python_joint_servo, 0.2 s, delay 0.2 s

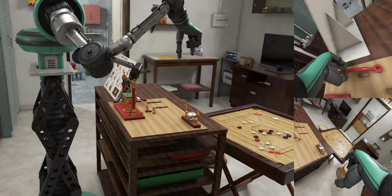R joints 24 56 11 101 73 -90 -16, 468 -413 430, 7 3 -100, 91 41 8, 44, tips 15 6 124, 15 87 126, 6 44 74, -10 40 66, -22 39 60. L joints 43 30 -64 64 29 -100 139, 467 315 62, 1 0 -100, 29 -96 0, 17, tips 15 -28 124, 24 -59 126, 6 -61 125, -10 -40 60, -21 -40 54. Torso joints 459. Base. Camera -61 -1365 563, 35 89 -29, 94 -35 3
right.servo_j([0.418, 0.978, 0.199, 1.758, 1.269, -1.568, -0.284])
right.gripper.move(0.044)
right.move_thumb(0.015, 0.006, 0.124)
right.move_index(0.015, 0.087, 0.126)
right.move_middle(0.006, 0.044, 0.074)
right.move_ring(-0.010, 0.040, 0.066)
right.move_little(-0.022, 0.039, 0.060)
left.servo_j([0.758, 0.526, -1.113, 1.123, 0.513, -1.754, 2.418])
left.gripper.move(0.017)
left.move_thumb(0.015, -0.028, 0.124)
left.move_index(0.024, -0.059, 0.126)
left.move_middle(0.006, -0.061, 0.125)
left.move_ring(-0.010, -0.040, 0.060)
left.move_little(-0.021, -0.040, 0.054)
torso.move(0.459)
base.move(0.000, 0.000, 0.000)

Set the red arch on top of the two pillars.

right.gripper.move(0.045)
right.move_ring(-0.009, 0.040, 0.066)
right.move_little(-0.021, 0.039, 0.060)
left.servo_j([0.761, 0.542, -1.105, 1.158, 0.517, -1.779, 2.418])
left.gripper.move(0.002)
left.move_thumb(0.016, -0.041, 0.121)
left.move_index(0.023, -0.053, 0.124)
left.move_middle(0.006, -0.056, 0.123)
left.move_ring(-0.010, -0.041, 0.058)
left.move_little(-0.021, -0.041, 0.052)
